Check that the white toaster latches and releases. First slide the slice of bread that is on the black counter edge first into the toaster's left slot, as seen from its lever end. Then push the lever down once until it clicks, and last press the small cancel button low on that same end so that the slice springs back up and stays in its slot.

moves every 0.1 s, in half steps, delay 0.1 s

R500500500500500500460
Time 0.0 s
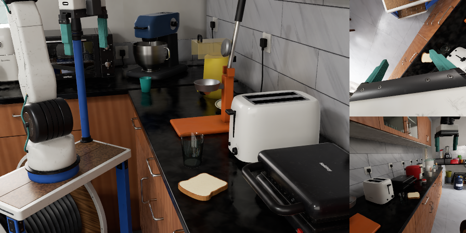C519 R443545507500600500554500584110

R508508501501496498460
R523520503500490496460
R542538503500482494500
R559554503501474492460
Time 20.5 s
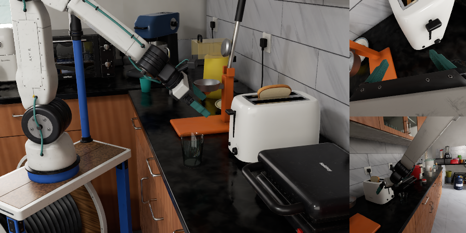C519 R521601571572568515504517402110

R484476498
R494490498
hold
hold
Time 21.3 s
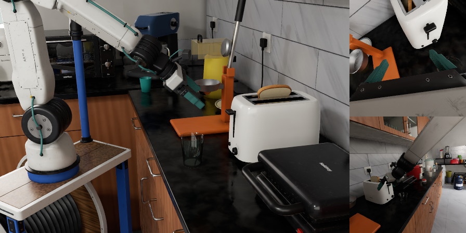C519 R517596570571568515504517402110

hold
hold
hold
hold
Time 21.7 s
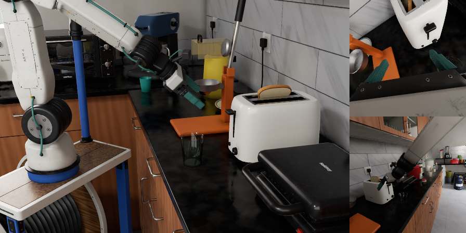C519 R517596570571568515504517402110

done
